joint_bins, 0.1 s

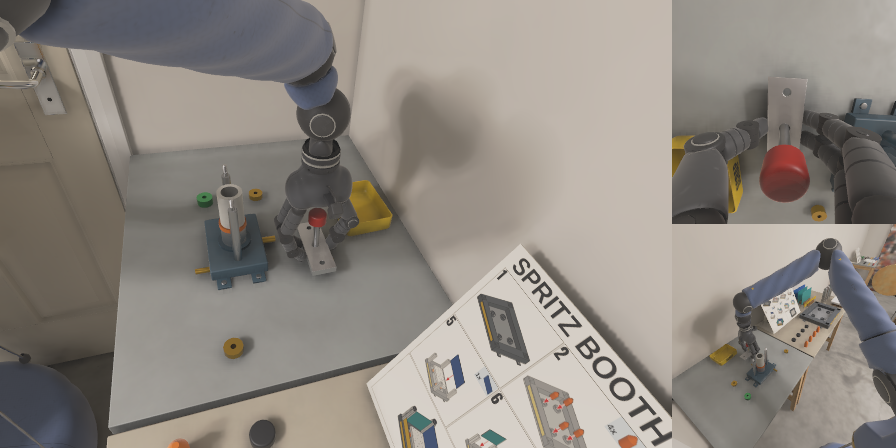R joints -22 123 4 108 -61 22 -18, 616 -644 35, 0 -1 -100, -77 64 -1, 38, tips 0 -30 176, 15 30 178, -15 30 178. Torso joints 514. Base. Camera 168 -924 578, 65 35 -68, 54 -84 8

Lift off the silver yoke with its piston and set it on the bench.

128 128 128 128 128 128 128 39 128 128 128 128 128 128 128 128 128 128 128 128 128
